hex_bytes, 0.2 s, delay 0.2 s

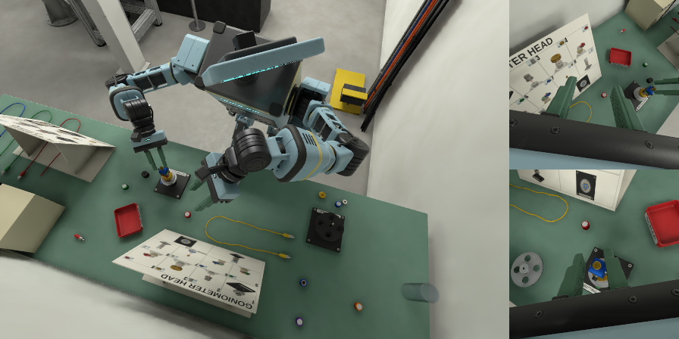R -331 804 398, 23 73 -64, -94 0 -34, 27. L -130 582 200, -66 71 -25, -35 1 94, 48. Base. Camera 986, 2 90 43, 100 -3 0

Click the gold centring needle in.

7F68087FF800800800F028008008008008008008F3800800800
